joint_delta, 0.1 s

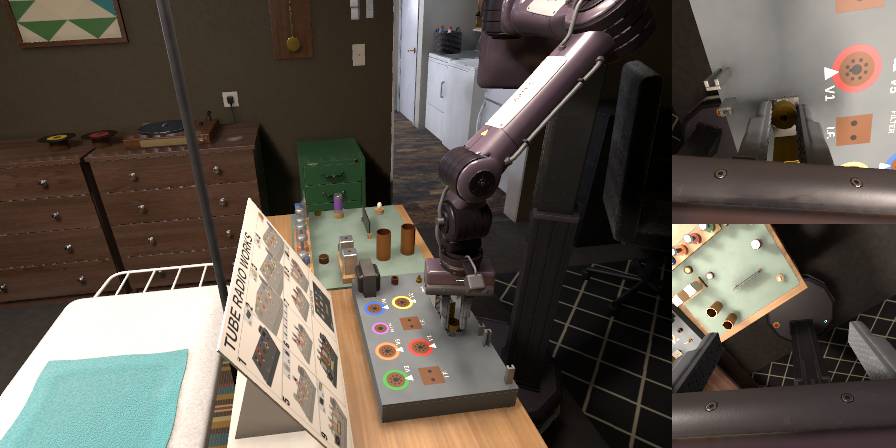R joints 149 -11 -117 70 -78 67 164, 436 88 574, 0 0 -100, 0 -100 0, 110. L joints 91 121 -134 87 -46 2 162, 86 628 78, 0 0 -100, 96 27 0, 21. Torso joints 935. Base. Camera 41 1250 595, 35 -81 -46, -93 -38 -5

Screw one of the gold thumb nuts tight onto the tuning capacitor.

R500500500500500500500500 L497498500500502502491497 B500500500
